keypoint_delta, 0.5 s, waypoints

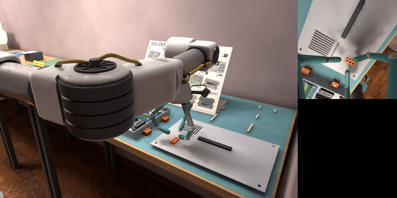R 89 402 609, 0 100 0, -60 0 -80, 40, tips 0 -26 167, 22 13 167, -23 13 167. Base. Camera 418, 0 39 92, 100 1 0

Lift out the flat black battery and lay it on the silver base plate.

R477456517526500535473500464t500476532i524514532m478513532 B500500500
